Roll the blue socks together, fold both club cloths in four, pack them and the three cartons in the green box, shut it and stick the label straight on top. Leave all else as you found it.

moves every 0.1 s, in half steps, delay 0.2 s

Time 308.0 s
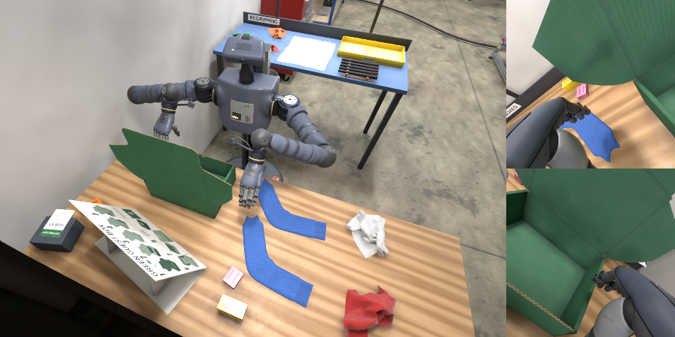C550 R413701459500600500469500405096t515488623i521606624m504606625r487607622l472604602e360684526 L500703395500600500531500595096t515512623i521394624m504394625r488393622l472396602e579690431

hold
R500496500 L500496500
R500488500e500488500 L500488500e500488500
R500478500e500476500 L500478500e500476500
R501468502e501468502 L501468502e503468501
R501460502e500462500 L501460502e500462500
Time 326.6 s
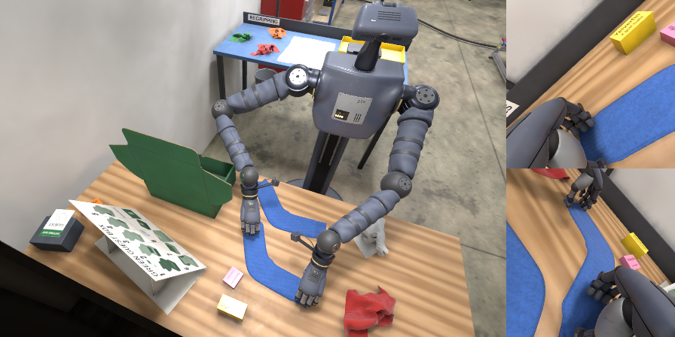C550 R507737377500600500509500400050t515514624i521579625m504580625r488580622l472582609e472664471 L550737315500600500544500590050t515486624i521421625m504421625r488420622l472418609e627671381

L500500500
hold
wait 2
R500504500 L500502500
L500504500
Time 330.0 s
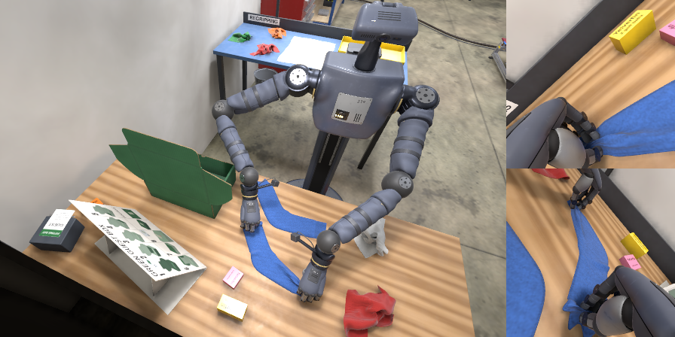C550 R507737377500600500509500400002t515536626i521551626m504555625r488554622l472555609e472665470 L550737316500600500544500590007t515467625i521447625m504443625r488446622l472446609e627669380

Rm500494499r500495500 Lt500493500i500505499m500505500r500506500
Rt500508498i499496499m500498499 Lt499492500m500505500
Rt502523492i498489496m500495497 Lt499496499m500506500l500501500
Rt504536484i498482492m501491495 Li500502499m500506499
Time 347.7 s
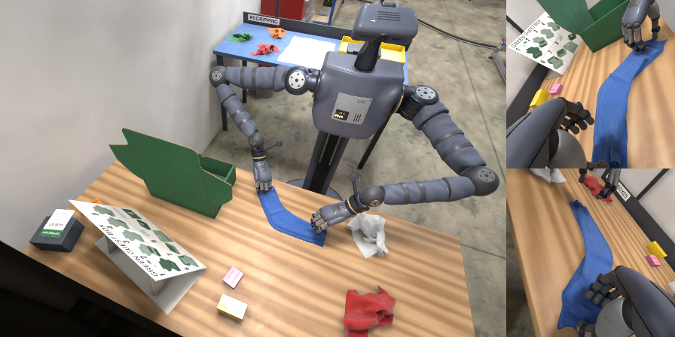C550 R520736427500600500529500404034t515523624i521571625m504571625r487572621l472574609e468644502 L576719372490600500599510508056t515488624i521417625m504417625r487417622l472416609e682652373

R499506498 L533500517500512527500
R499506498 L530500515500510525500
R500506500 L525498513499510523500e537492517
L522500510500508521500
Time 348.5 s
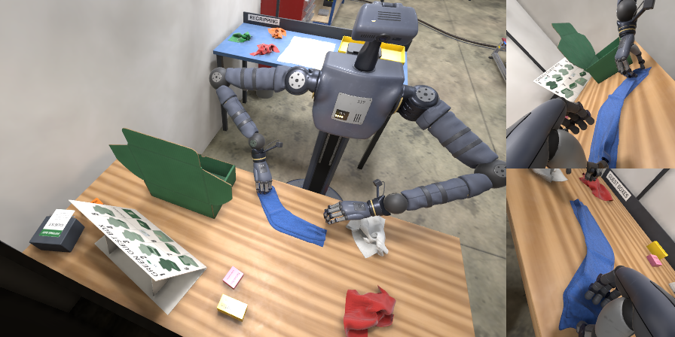C550 R520737426500600500529500404033t515523624i521570625m504571625r487572621l472574609e468646501 L586718377459591502591541496056t515488624i521417625m504417625r487417622l472416609e700655383

hold
hold
Rt500504500i500496500m500496500r500495500l500495500
Ri500495500 L500500500
Rt500504500i500495500m500495500r500495500l500495500
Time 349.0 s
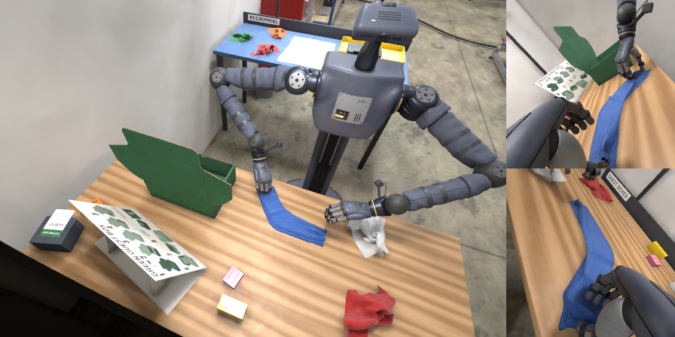C550 R520737426500600499529499404033t515523624i521570625m504571625r487572621l472574609e468645501 L587718377458591502590542496056t515488624i521417625m504417625r487417622l472416609e702657385

Rt500504500i500495500m500496500r500495500l500495500
Ri500495500m500496500r500495500l500495500
Rt500504500i500495500m500496500r500495500l500495500 L498500501
Rt500504500i500494500m500496500r500495500l500495500
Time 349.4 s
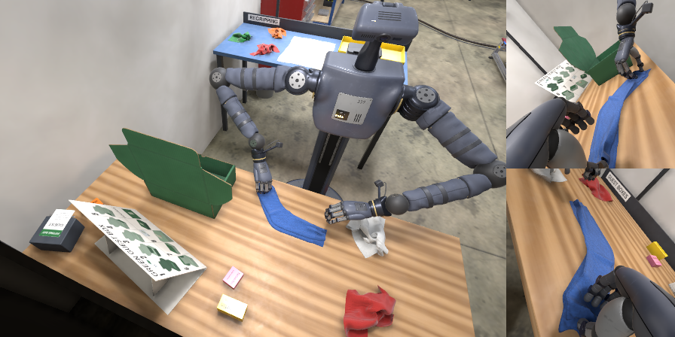C550 R520737426500600499529499404023t515528624i521565626m504565625r487565622l472567609e468646501 L587718377458591502590542496056t515488624i521417625m504417625r487417622l472416609e702657385

Rt500504500i500494500m500496500r500495500l500495500
Rt500504500i500494499m500496500r500495500l500495500
Rt500504500i500494499m500496500r500495500l500495500
Rt500504500i500494499m500496500r500495500l500495500
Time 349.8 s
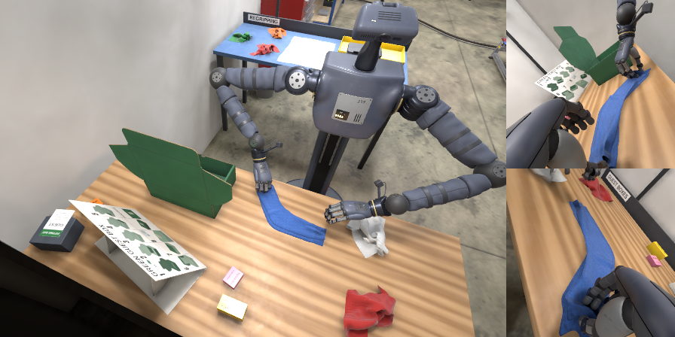C550 R520737426500600499529499404013t515532624i521559626m504561625r487559622l472561609e468646501 L586718377458591502590542496056t515488624i521417625m504417625r487417622l472416609e702657385

Rt500504500i500496500m500496500r500495500l501495500
Rt500505500i500496500m500496500r500495500l501495500 L500500500
Rt500505500i500496500m500496500r500495500l500495500
Rt500505500i500495500m500496501r500495500l500495500
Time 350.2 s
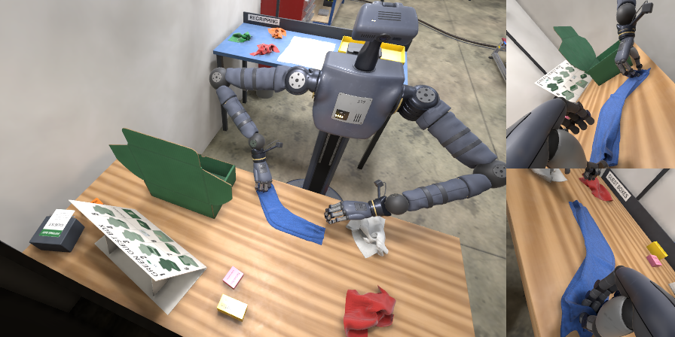C550 R520737426500600499529499404004t515536624i521554625m504556625r487553622l472555609e468646501 L586718377458591502590542496056t515488624i521417625m504417625r487417622l472416609e702657385

Rt500507500i500497500m500496501
R499506503t500508499i500500499m500495500
Rt500510497i500494498m500497499
Rt502524491i499486495m500493497
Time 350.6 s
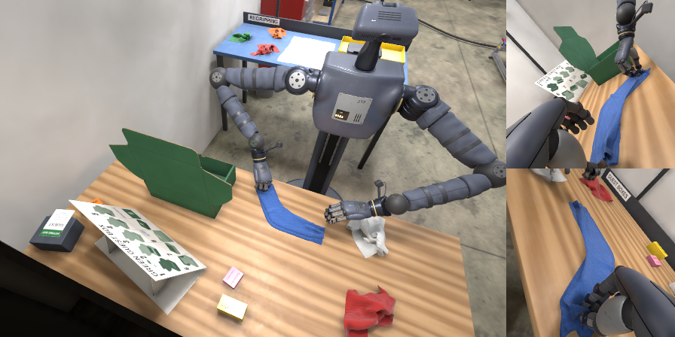C550 R520737426500600499529499404001t515537626i521552626m504553626r487548622l472549609e468645501 L587718377458591502590542496056t515488624i521417625m504417625r487417622l472416609e702657385

Rt504537482i498480491m501490495
Rt505542478i497478489m501489494
hold
Ri497477489
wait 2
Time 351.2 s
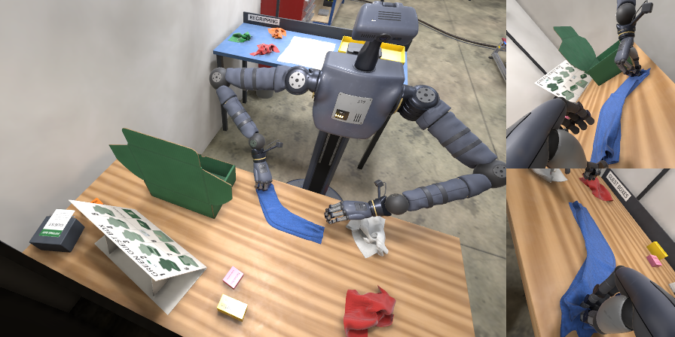C550 R520737426500600500529500404000t515539625i522551626m504551625r487547622l472549609e468646501 L587718377458591502591542496056t515488624i521417625m504417625r487417622l472416609e702657385

R497500499507500502500
R499494496514500506500
R501486491523500507500
R505480488530500507500
R506478486532500509500
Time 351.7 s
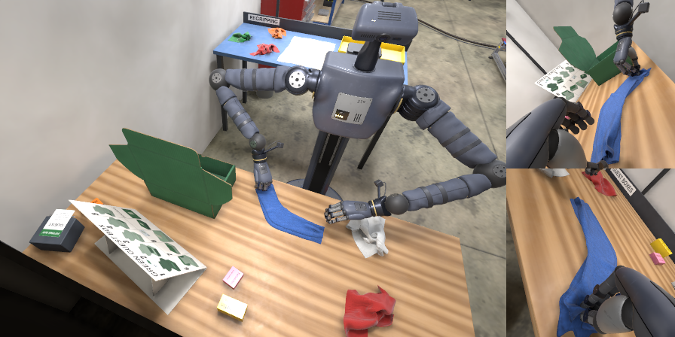C550 R520736426497599510529511405000t515539625i522551626m504551625r487547622l472549609e468647498 L586718377458591502591542496056t515488624i521417625m504417625r487417622l472416609e702657385

R506482486531500511500e498524442
R505486488526498508500
R503490491518498505500
R503496497509500503500
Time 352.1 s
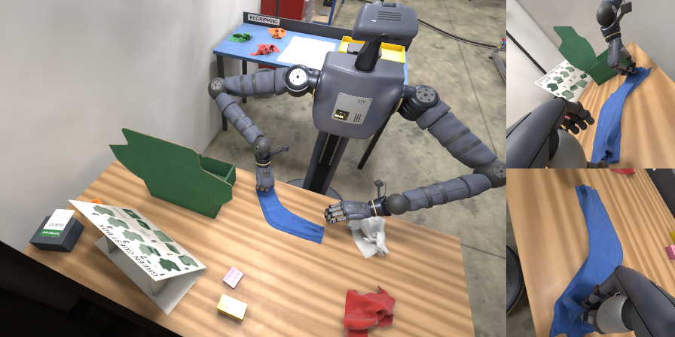C550 R521731424490594532528533410000t515539625i522551626m504551625r487547622l472549609e468652487 L586718377458591502591542496056t515488624i521417625m504417625r487417622l472416609e702657385

hold
hold
hold
hold
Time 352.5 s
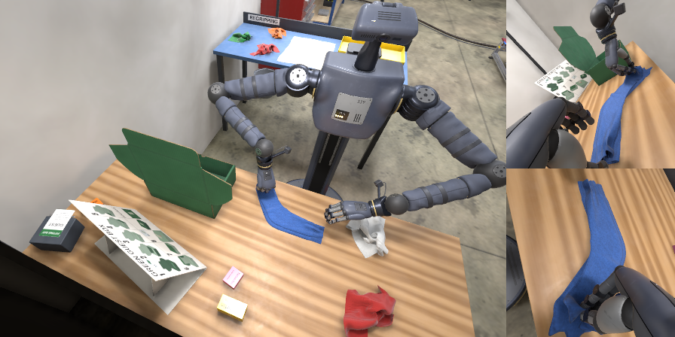C550 R521731423489593536527537411000t515539625i522551626m504551625r487547622l472549609e468653485 L586718377458591502591542496056t515488624i521417625m504417625r487417622l472416609e702657385

hold
R501500496507500502500
R501500491514500504500
R504500486521500506500
R505500482526500508500
R506500479528500510500
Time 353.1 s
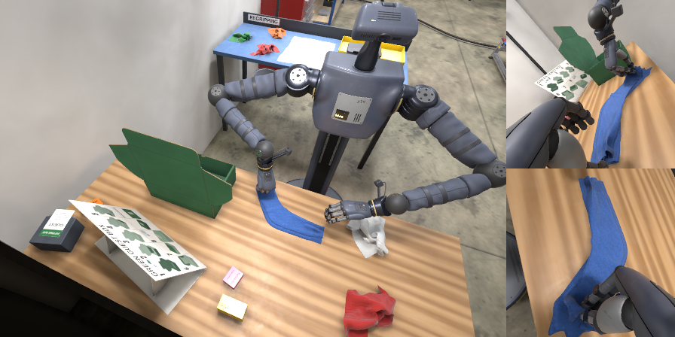C550 R521731423487591540527542413000t515539625i522551626m504551625r487547622l472549609e468655482 L586718377458591502591542496056t515488624i521417625m504417625r487417622l472416609e702657385

R507500481528500510500
R507502481528500508500
R507504481528500508500
R507506481528500510500
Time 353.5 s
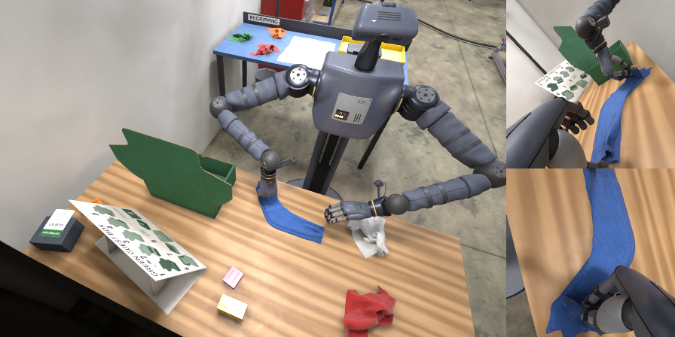C550 R522730419481578560523563426000t515539625i522551626m504551625r487547622l472549609e473661464 L586718377458591502591542496056t515488624i521417625m504417625r487417622l472416609e702657385

R507508481528500510500
R507508481528500510500
R505510482528500508500
R505512482528500508500
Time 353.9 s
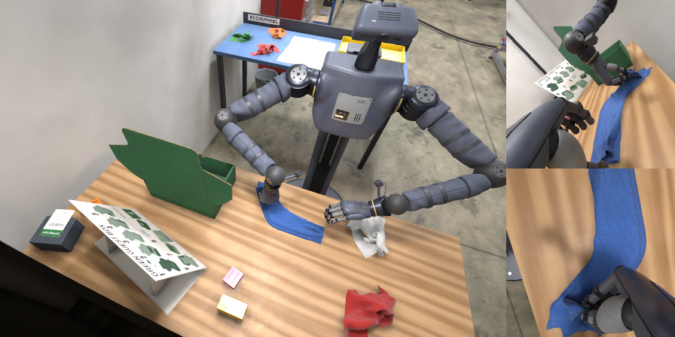C550 R523731415477561576518579441000t515539625i522551626m504551625r487547622l472549609e479665450 L586718377458591502591542496056t515488624i521417625m504417625r487417622l472416609e702657385

R505512484526500508500
R506510486521498508500
R505508490514498506500
R503504495508500504500
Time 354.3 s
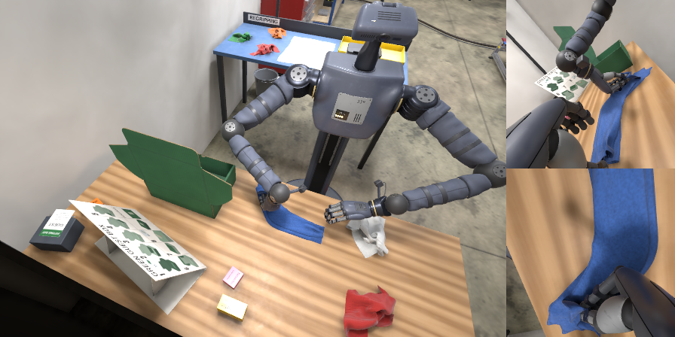C550 R524733412474543587513590459000t515539625i522551626m504551625r487547622l472549609e487669439 L586718377458591502591542496056t515488624i521417625m504417625r487417622l472416609e702657385

hold
hold
hold
hold
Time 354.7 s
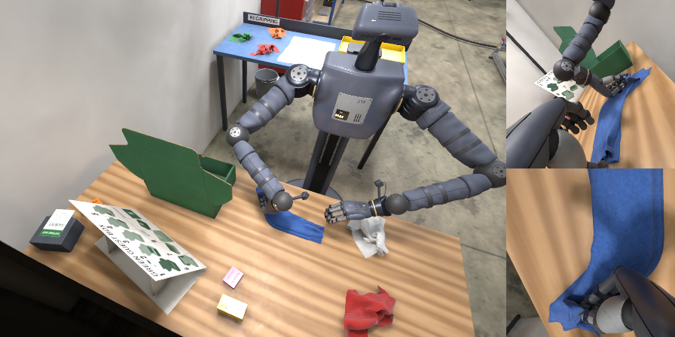C550 R525733411473538589510593464000t515539625i522551626m504550625r487547622l472549609e489669437 L586718377458591502591542496056t515488624i521417625m504417625r487417622l472416609e702657385

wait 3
R501502496
R503504489
R504504486
R504504486
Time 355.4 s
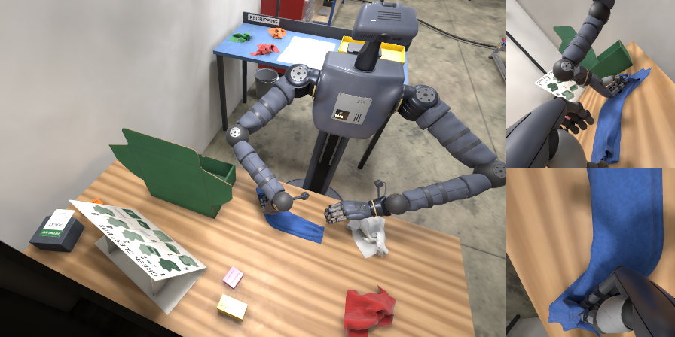C550 R525734410473538589510593464000t515539625i522551626m504550625r487547622l472549609e490670437 L586718377458591502591542496056t515488624i521417625m504417625r487417622l472416609e702657385

hold
hold
R500504500
hold
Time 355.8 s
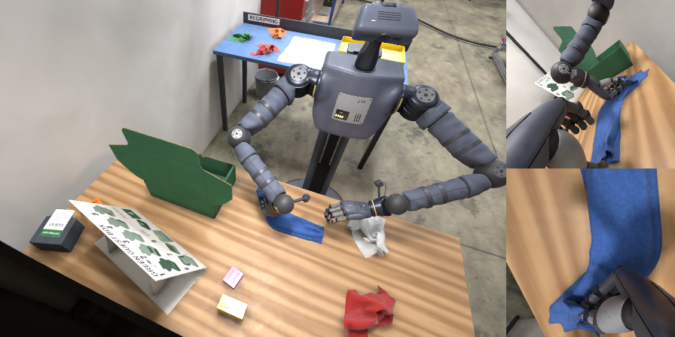C550 R526734408473538588510593464000t515539625i522551626m504550625r487547622l472549609e491670435 L586718377458591502591542496056t515488624i521417625m504417625r487417622l472416609e702657385

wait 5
R499502498t505539479
R501500496t504529487i498486494m500496497r500504500l499504500
Rt502507495i499503499m500507499r500512500l499510501
R500500500t501491499i499511500m500511500r500516500l500516500
Rt500488499i499514500m500513500r501511500
R500504500t500486501i500513499m500516502r500509500l501507499
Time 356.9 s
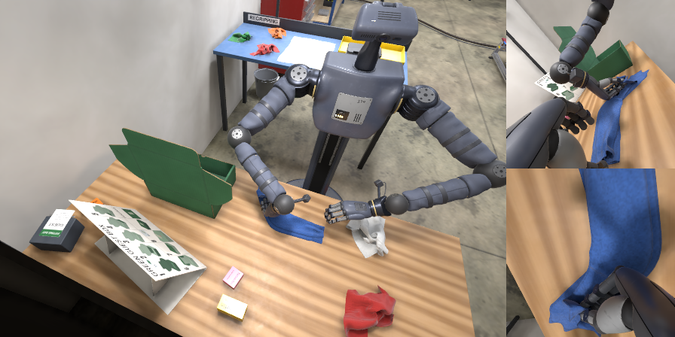C550 R526733408473538588510593464000t515540624i521554626m504552624r487554622l472555610e491669435 L587718377458591502591542496056t515488624i521417625m504417625r487417622l472416609e702657385

Rt500493500i500506499m500518502l500505500
Rt500498500i500501499m500519502r500505500l500503500
Rt500501500i500499500m501519502r500503500
Rm501519503
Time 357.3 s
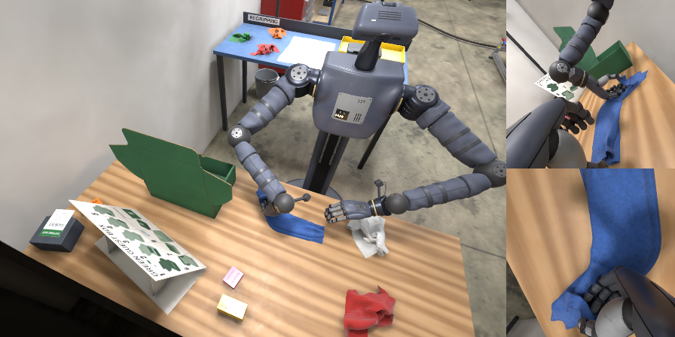C550 R526732408473538588510592463020t515527624i521567625m504557623r488564622l472565609e491669435 L587718378458591502590542496056t515488624i521417625m504417625r487417622l472416609e702657385

Rm501519503
Rm500519503
Rm500520502
R501514497t500496500i500504500m500525502r500505500l500505500
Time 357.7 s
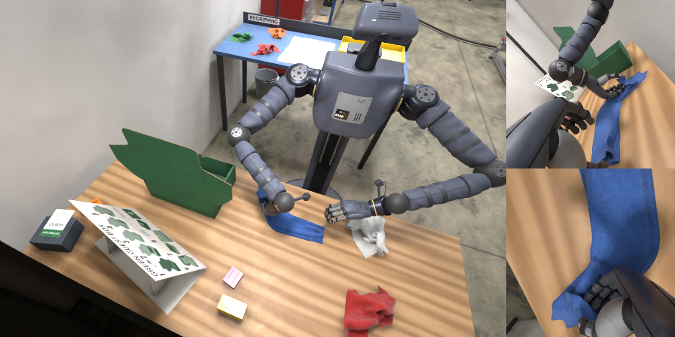C550 R526732408473539588510592462021t515528624i521566625m505562624r488567622l472568609e490669436 L587718378458591502590542496056t515488624i521417625m504417625r487417622l472416609e702657385

R503512491503500497500t500493500i500507500m500529501r500506500l500507500
R505510484501500496500t500494500m500530500
R508508472499498496500m500529499r500503500
R509502468494498496500r500502500
R507494475485500492500m500525500r500501500e492486501
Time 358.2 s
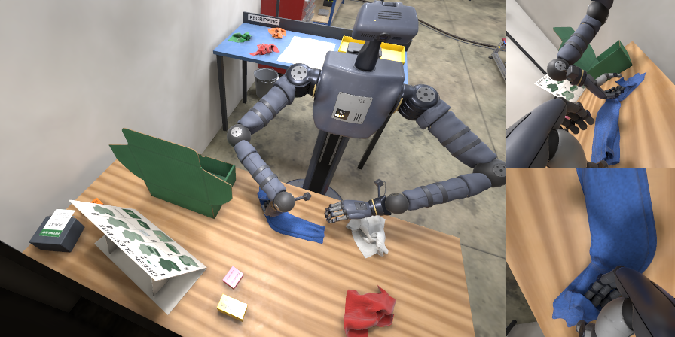C550 R526731406473542587511591459034t515522624i521572625m504569624r488572622l472574609e491668434 L587718378458591502590542496056t515488624i521417625m504417625r487417622l472416609e702657385

R502486487478500490500
R497480499474500492500m499516501r500499500
R496478508472500490500m499507501
R496478514471500488500m499501501
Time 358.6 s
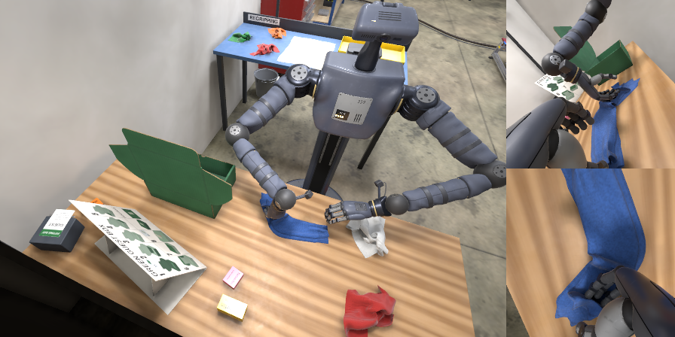C550 R528729401475553581515585449042t515521624i521573625m504585624r488574622l472574609e488666436 L587718377458591502590542496056t515488624i521417625m504417625r487417622l472416609e702657385

R493480519470500491500m500487501
R493488525470500491500m500484501
R493494530472500490500m501483500
R491496530472502490500m500489499
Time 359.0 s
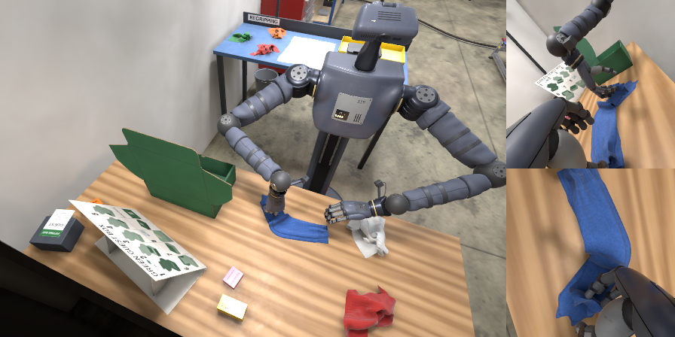C550 R527725403480574564521567429044t515521624i521573625m504587626r488573622l472574609e477662451 L586718377458591502590542496056t515488624i521417625m504417625r487417622l472416609e702657385

R490498533470502491500
R490500533470500491500m500497500 L500500500
R491500532472500490500
R490500533472500490500
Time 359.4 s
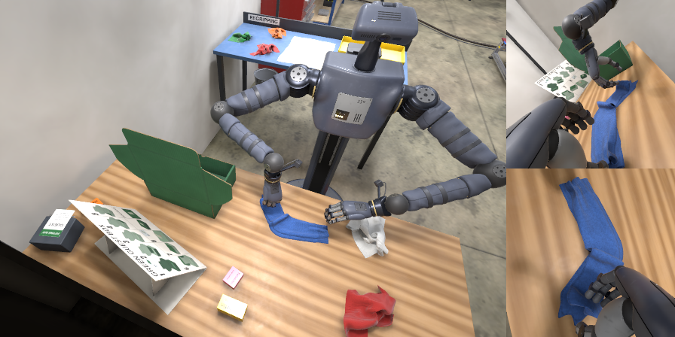C550 R525725410486588546525548416037t515521624i521573625m504573625r488573622l472574609e471658469 L586718377458591502591542496056t515488624i521417625m504417625r487417622l472416609e702657385

R490500535470500491500
R490500535470500491500
R490502533470500491500
R490502533470500491500
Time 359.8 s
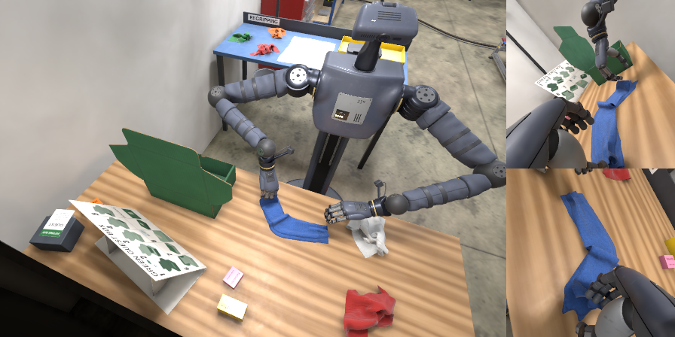C550 R523725416492597524528525407036t515521624i521573625m504572625r488573622l472574609e468651488 L586718377458591502591542496056t515488624i521417625m504417625r487417622l472416609e702657385

R490502533472500490500
R492502528476500491500
R496502520483500493500
hold
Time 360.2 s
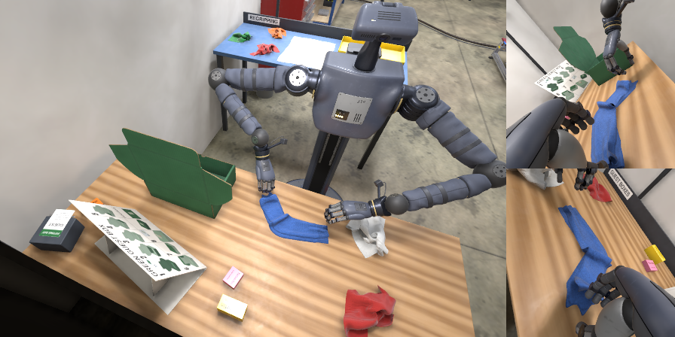C550 R521725422499600502529503404036t515521624i521573625m504572625r488573622l472574609e468641502 L586718377458591502591542496056t515488624i521417625m504417625r487417622l472416609e702657385

R499500503
R500500500500500500500
R500500500
hold
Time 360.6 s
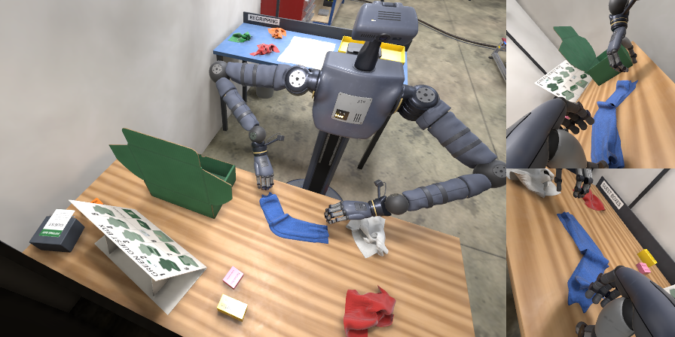C550 R521725424501600497529497404036t515521624i521573625m504572625r488573622l472574609e469639504 L586718377458591502591542496056t515488624i521417625m504417625r487417622l472416609e702657385

R499500498t500496500i500504500m500504500r500504500l500504500
R501502491
R507502481
R509502470
R512502460497500499500
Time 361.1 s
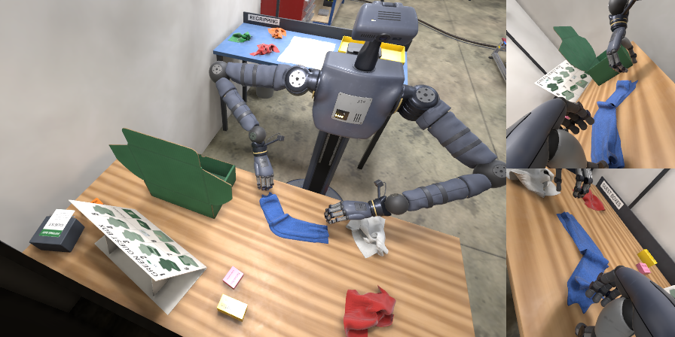C550 R521725423501600497529497404042t515518624i521576625m504575625r488576622l472578609e468641502 L586718377458591502591542496056t515488624i521417625m504417625r487417622l472416609e702657385

R511504456
R511504456498500501500
R510510461
R510518467
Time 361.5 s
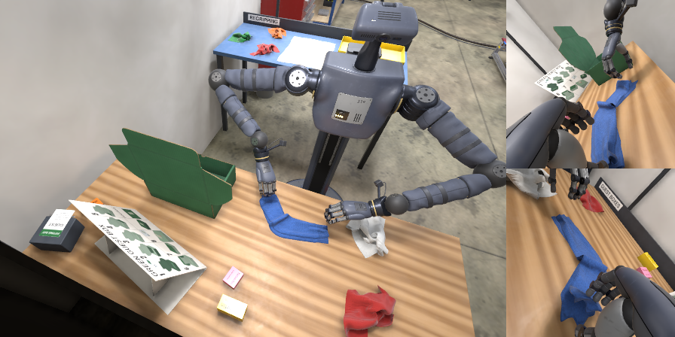C550 R523726414502600496529496404044t515518624i521577625m504576625r488577622l472578609e468649495 L586718377458591502591542496056t515488624i521417625m504417625r487417622l472416609e702657385

R507530481
R503538495
R501534502
R501524502
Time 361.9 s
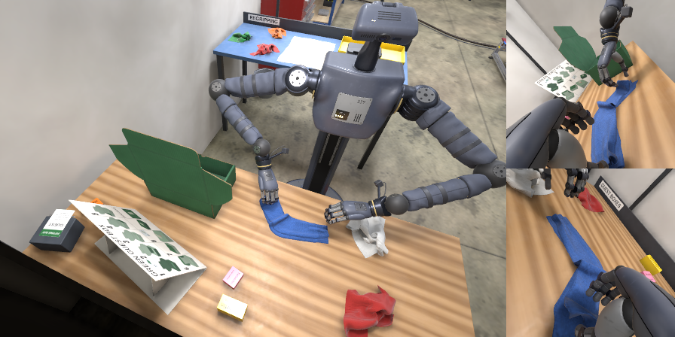C550 R525731408501600496529495404044t515518624i521577625m504576625r488577622l472578609e469655490 L586718377458591502591542496056t515488624i521417625m504417625r487417622l472416609e702657385

R500512500
hold
hold
hold
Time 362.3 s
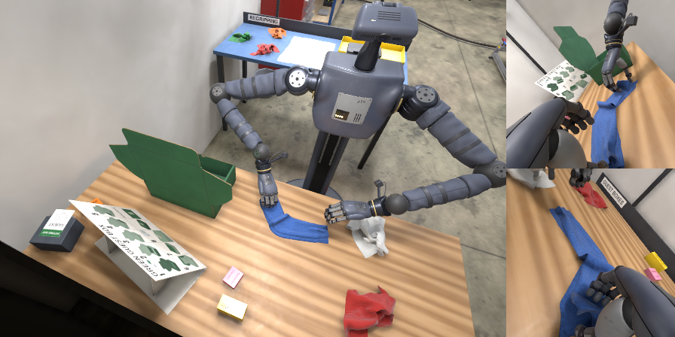C550 R525736408501600495529495404044t515518624i521577625m504576625r488577622l472578609e469657490 L586718377458591502591542496056t515488624i521417625m504417625r487417622l472416609e702657385

R500508500
R500514500
R500510500
hold
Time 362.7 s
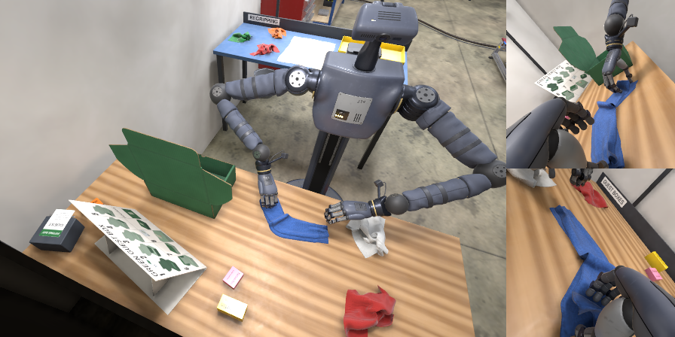C550 R525737408501600495529495405044t515517624i521576625m504576625r488577622l472578609e469658489 L586718377458591502591542496056t515488624i521417625m504417625r487417622l472416609e702657385

hold
Rt500506500i500496500m500495500r500495500l500495500
hold
Ri500496500m500495500r500495500
Rt501505500i500496500m500495500r500495500l500495500
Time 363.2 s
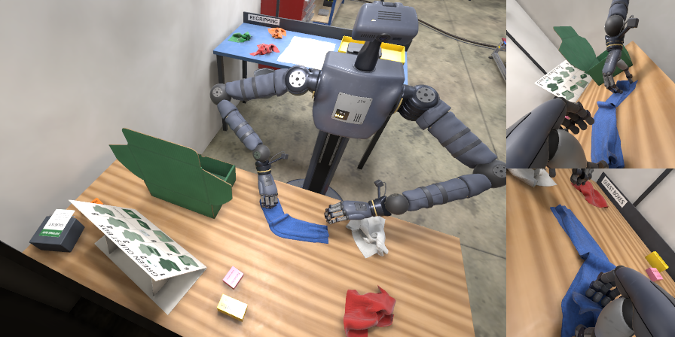C550 R525737408501600495529495405038t514520624i521574625m504573625r488573622l472575609e469658489 L586718377458591502591542496056t515488624i521417625m504417625r487417622l472416609e702657385

Ri500496500m500495500r500495500l500495500
Rt500504500i500496500m500495500r500495500l500495500
Rt500504500i500496500m500495500r500495500l500495500
Rt500504500i500496500m500495500r500495500l500494500
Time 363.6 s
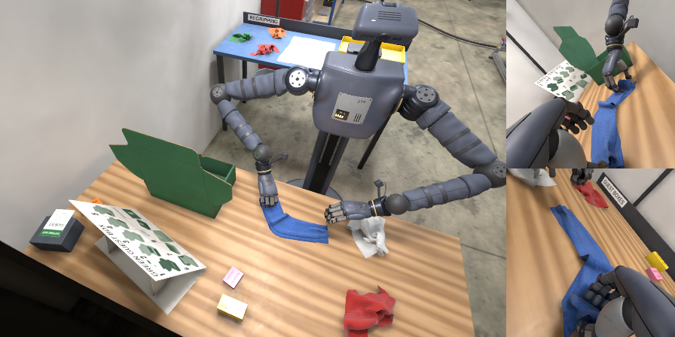C550 R525737408501600495529495405029t515524624i521570625m504568625r488567622l472569609e469658489 L586718377458591502591542496056t515488624i521417625m504417625r487417622l472416609e702657385

Rt500504500i500496500m500495500r500495500l501494500
Rt500505500i500496500m500495500r500495500l501494500
Rt500505500i500496500m500495500r500495500l500494500
Rt500505500i500496500m500495500r500495500l500495500
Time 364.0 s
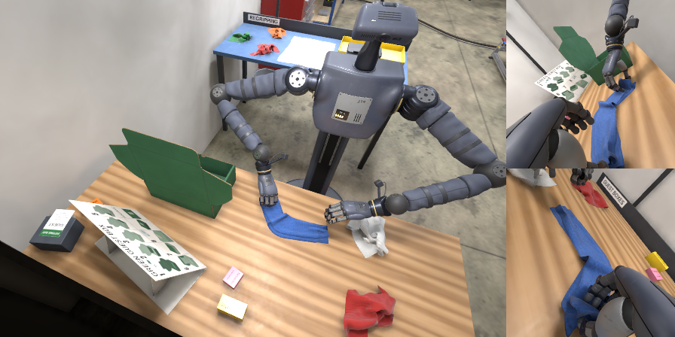C550 R525737408501600495529495405020t515528624i521565625m504562625r488561622l473562609e469658489 L586718377458591502591542496056t515488624i521417625m504417625r487417622l472416609e702657385

Rt500505500i500496500m500495500r500495500l500495500
Rt500505500i500496500m500495500r500495500l500494500
Rt500505500i500496500m500495500r500495500l500494500
Rt500505500i500496500m500495500r500495500l500494500 L500500500
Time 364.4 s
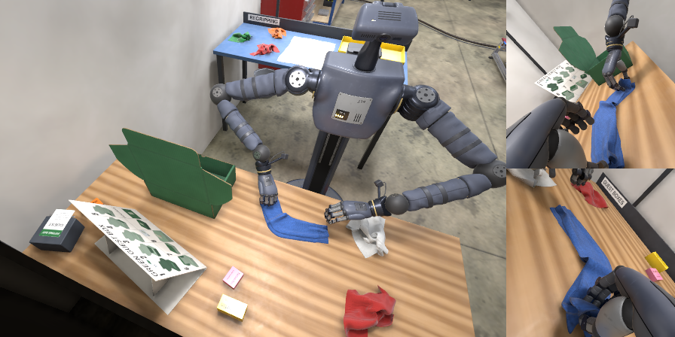C550 R525737408501600495529495405010t515534625i521560625m504557625r488555622l472556609e469658489 L586718377458591502591542496056t515488624i521417625m504417625r487417622l472416609e702657385

Rt500506500i500496500m500495500r500495500l500495500
Rt500506499i500496500m500495500r500495500
Rt500508499i500495500m500499500
Rt500506499i500495500
